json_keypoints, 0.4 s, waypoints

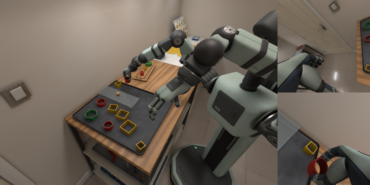R 470 -572 949, 1 0 -100, 33 -94 1, 38, tips 13 13 104, 20 63 106, 5 63 105, -8 34 50. L 520 41 1224, 0 0 -100, -100 0 0, 81, tips 13 10 103, 18 -89 104, 3 -89 105, -11 -90 102. Base. Camera 706 310 1547, -27 -73 -63, -94 35 0
{"right": {"points": [468.6, -572.0, 1069.3, 460.3, -545.1, 949.1, 479.5, -599.4, 949.4], "thumb": [12.7, 12.6, 104.4], "index": [19.9, 63.1, 105.6], "middle": [5.2, 62.5, 105.1], "ring": [-8.3, 34.1, 49.5]}, "left": {"points": [519.9, 40.4, 1343.7, 469.3, 40.6, 1223.9, 569.9, 40.6, 1223.6], "thumb": [12.6, 10.3, 103.3], "index": [17.7, -89.0, 104.3], "middle": [3.3, -89.5, 105.3], "ring": [-10.6, -90.1, 102.1]}, "base": [0.0, 0.0, 0.000]}

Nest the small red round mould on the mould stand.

{"right": {"points": [396.5, -625.6, 1079.8, 391.4, -605.2, 959.8, 403.1, -646.5, 959.9], "thumb": [13.6, 25.2, 102.5], "index": [19.0, 57.1, 104.6], "middle": [5.2, 56.4, 103.4], "ring": [-8.3, 34.6, 48.0]}, "left": {"points": [519.5, 39.8, 1343.9, 469.0, 40.0, 1224.0, 569.6, 40.0, 1223.8]}}
